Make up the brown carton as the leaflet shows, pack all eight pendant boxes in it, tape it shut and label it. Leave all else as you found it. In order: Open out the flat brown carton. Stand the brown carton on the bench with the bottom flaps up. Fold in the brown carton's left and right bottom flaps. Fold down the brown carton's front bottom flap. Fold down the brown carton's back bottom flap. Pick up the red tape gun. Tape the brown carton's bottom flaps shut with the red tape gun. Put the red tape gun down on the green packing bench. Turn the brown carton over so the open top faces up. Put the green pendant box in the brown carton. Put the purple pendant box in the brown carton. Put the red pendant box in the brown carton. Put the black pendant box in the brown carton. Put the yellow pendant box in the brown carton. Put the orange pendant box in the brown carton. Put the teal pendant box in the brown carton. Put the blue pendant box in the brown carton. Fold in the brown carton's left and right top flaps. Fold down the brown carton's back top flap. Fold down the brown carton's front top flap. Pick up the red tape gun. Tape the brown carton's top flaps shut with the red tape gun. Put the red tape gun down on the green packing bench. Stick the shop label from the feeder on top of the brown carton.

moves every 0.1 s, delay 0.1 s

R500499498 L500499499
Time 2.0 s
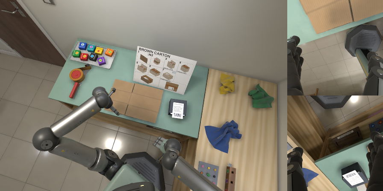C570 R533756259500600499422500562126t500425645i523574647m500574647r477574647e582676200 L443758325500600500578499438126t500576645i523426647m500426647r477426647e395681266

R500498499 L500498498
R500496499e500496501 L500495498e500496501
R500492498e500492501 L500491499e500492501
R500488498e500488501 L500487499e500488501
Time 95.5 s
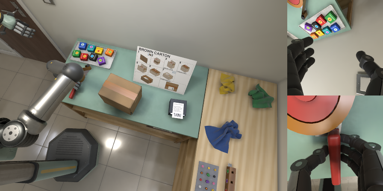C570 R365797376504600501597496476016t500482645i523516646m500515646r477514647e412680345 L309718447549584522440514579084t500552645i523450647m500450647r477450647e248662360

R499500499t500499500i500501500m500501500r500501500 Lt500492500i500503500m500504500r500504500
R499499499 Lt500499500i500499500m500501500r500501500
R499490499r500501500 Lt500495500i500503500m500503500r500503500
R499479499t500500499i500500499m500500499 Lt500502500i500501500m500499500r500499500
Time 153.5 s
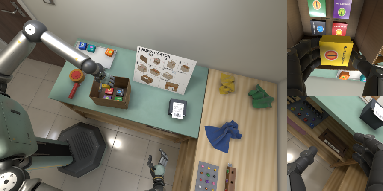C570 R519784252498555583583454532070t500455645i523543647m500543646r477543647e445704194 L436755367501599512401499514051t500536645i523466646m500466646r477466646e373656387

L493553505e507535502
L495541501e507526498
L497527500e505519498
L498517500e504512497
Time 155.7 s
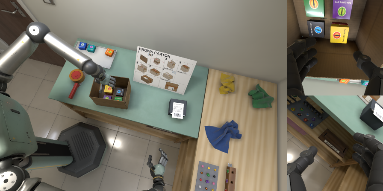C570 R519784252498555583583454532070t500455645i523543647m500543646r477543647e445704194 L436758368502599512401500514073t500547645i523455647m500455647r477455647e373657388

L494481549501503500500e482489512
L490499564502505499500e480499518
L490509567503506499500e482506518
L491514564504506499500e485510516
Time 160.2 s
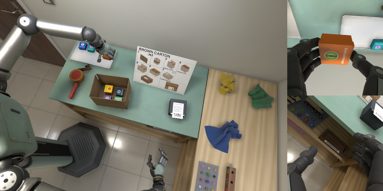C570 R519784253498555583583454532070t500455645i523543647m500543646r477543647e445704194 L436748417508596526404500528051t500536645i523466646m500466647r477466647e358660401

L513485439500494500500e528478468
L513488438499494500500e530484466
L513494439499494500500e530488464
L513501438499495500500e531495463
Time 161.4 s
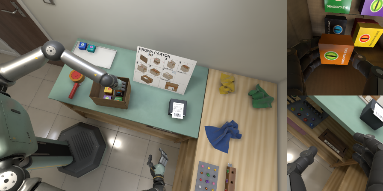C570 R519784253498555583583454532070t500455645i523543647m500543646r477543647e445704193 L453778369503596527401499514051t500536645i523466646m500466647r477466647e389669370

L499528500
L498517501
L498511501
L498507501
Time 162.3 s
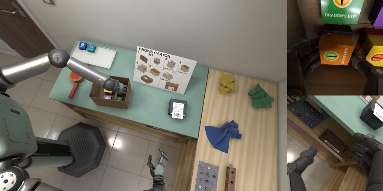C570 R519784252498555583583454532070t500455645i523543647m500543646r477543647e445704194 L454790369504596527401500514051t500536645i523466646m500466647r477466646e391681368

L498500500t500499500i500500501m500500501r500500501
Lt500501500i500499500m500499500r500499500
L498499501
L498497501t500501500i500499499m500499499r500499499
L498493500t500501500i500499500m500499500r500499500
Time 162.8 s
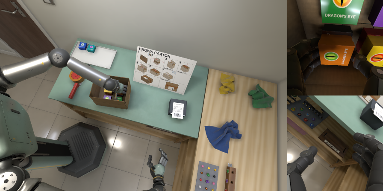C570 R519784253498555583583454532070t500455645i523543647m500543646r477543647e445704194 L454790369504596527401500514055t500537645i523464646m500465647r477465647e391681368

L498477500t500505500i500495500m500495500r500495500
L497459500t500509500i500493500m500493500r500493500e497473503
L493446499t500507500i500494500e493463506
L489438497t500504500r500496500e490460507
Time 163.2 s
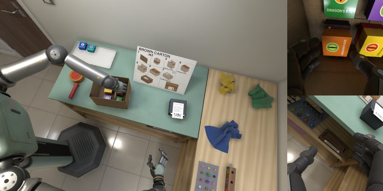C570 R519784253498555583583454532070t500455645i523543647m500543646r477543647e445704193 L454781369504596527401500514062t500541645i523461646m500461647r477461647e389674370

L486436494t500501500e487459506
L484439496e485454501
L478455515e479463510
L472471536499500501500e471477526
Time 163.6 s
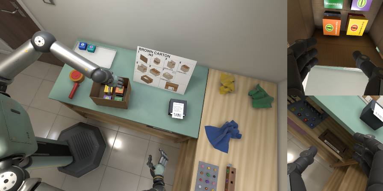C570 R519784253498555583583454532070t500455645i523543647m500543646r477543647e445704194 L449754367504596527401500514069t500545645i523457646m500458647r477458647e383654373

L467490551498501501500e467491536
L466501557497501501500e465499537
L466508557497501501500e464508538
L466510554497501500500
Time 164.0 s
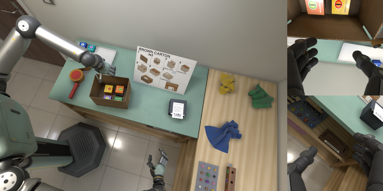C570 R519784253498555583583454532070t500455645i523543647m500543646r477543647e445704194 L435747387503597525401500515069t500545645i523457646m500457647r477457647e367647388

L466512555497502501500
L466513555498502501500
L467515555498501500500
L467517555497501500500e468523522
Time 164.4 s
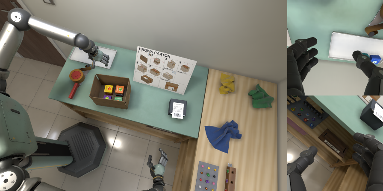C570 R519784253498555583583454532070t500455645i523543647m500543646r477543647e445704194 L421753411503598520402499518069t500545645i523457646m500457647r477457647e351653403

L467519555497501500500e471525519
L466521555498501500500e475528516
L468522553498502500500
L468524552498501501500e487525508
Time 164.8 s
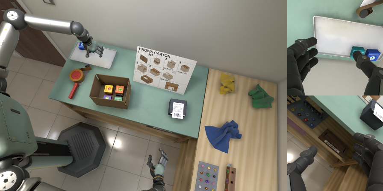C570 R519784253498555583583454532070t500455645i523543647m500543646r477543647e445704194 L407761435503599516402500519069t500545645i523457646m500457647r477457647e337663411

L469527550498501501500e493524505
L470531548e497527504
L472536545499501500500e504530503
L475540539e511536499
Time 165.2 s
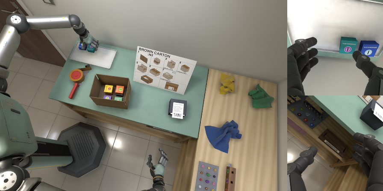C570 R519784253499555583583454532070t500455645i523543647m500543646r477543647e445704194 L394774457502599512402499521069t500545645i523457646m500457647r477457647e332674414

L483539527e514534496
L489535516e515527494
L497518506
L499504500
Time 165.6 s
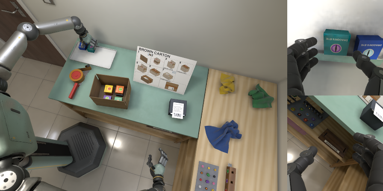C570 R519784253499556583583454532070t500455645i523543647m500543646r477543647e445704194 L385791471502599511402499522069t500545645i523457646m500457647r477457647e336687413

hold
hold
L498507498t500498500i500502500m500502500r500502500
L497514498t500495500i500506500m500505500r500505500
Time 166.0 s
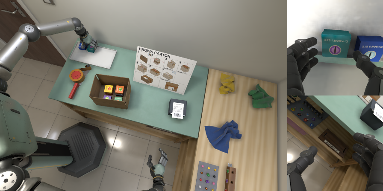C570 R519784253498555583583454532070t500455645i523543647m500543646r477543647e445704194 L385792471502599512402499522069t500545645i523457646m500457647r477457647e337688413

L497513498500501500500t500491500i500509500m500509500r500509500
L498507498t500489500i500510500m500511500r500511500
L498502498t500497500i500501500m500501500r500501500
Li500501500m500501500r500501500
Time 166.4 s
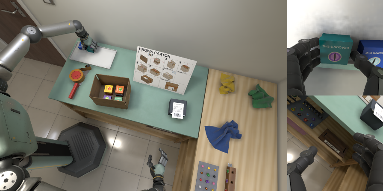C570 R519784253498555583583454532070t500455645i523543647m500543646r477543647e445704194 L385797470502599512403499523055t500538645i523465646m500465647r477465647e337691413

Lt500497499i500501500m500502499r500502499
Lt500492499i500504500m500505500r500505500
Lt500489498i500506499m500506499r500506499
hold
L499495499t500489498m500506499r500506499
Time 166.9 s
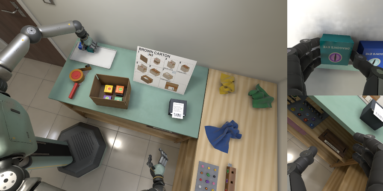C570 R519784253498555583583454532070t500455645i523543647m500543646r477543647e445704194 L385798470502599512403499523052t500536645i523466646m500466647r477466646e337691413

L499489499
L501472496
L504455490500501500500
L509445479500507500500
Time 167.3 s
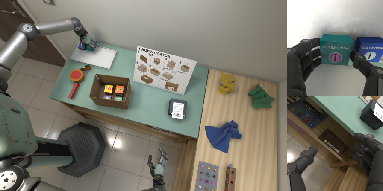C570 R519784253498555583583454532070t500455645i523543647m500543646r477543647e445704194 L386789469502599512403500523052t500536645i523466646m500466646r477466646e335687414

L514445469499514501500e491466501
L519448460498524503500e501467498
L522455454498533505500e507474496
L526461450498540504500e512477495
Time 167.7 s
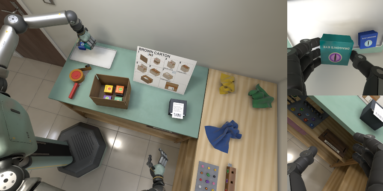C570 R519784253499555583583454532070t500455645i523543647m500543646r477543647e445705193 L392767455503599510413498548052t500536645i523466646m500466646r477466646e328673415

L526467448497545504500
L526472448497547504500
L526476447497549503500
L526479446497550503500
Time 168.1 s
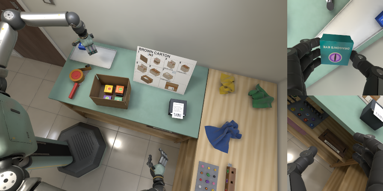C570 R519784253498555583583454532070t500455645i523543647m500543646r477543647e445704194 L404753433502600505463496593052t500536645i523466646m500466646r477466646e332663413

L526481447496549502500e528482486
L526484449496548501500e528482484
L526486447496549500500e529485483
L526488446496549499500e531488482
